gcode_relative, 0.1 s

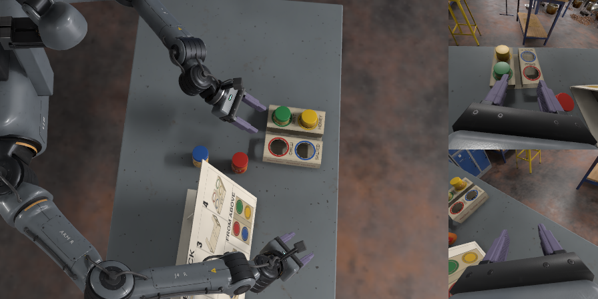R 710 -359 115, 56 44 -71, 62 -79 0, 60. L 622 5 102, 77 -32 -54, -38 -92 0, 60. Base. Camera 460 -774 1965, 4 35 -94, 100 -4 2

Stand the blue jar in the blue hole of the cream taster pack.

T2 G91 G1 X-22.3 Y-8.2 Z-0.6 A0.1 B-0.1 C-2.1 S71.6
